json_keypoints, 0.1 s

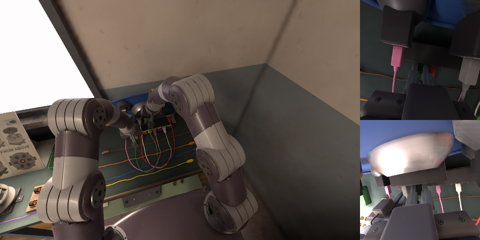R 548 0 122, 32 29 -90, 0 -95 -31, 12. L 522 91 40, 32 1 -95, 0 -100 -1, 12. Base. Camera 7 -22 693, 64 -19 -74, -29 -96 0
{"right": {"points": [509.3, -35.2, 229.7, 548.2, 15.1, 126.7, 548.1, -15.1, 116.8]}, "left": {"points": [483.2, 89.7, 153.3, 522.1, 74.8, 39.7, 522.1, 106.6, 39.9]}, "base": [0.0, 0.0, 0.000]}

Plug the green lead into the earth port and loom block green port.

{"right": {"points": [505.2, -35.0, 227.7, 547.3, 9.5, 124.0, 547.2, -9.5, 117.8]}, "left": {"points": [480.1, 89.4, 151.4, 521.9, 79.9, 38.9, 521.9, 99.9, 39.0]}, "base": [1.1, 0.0, 0.000]}
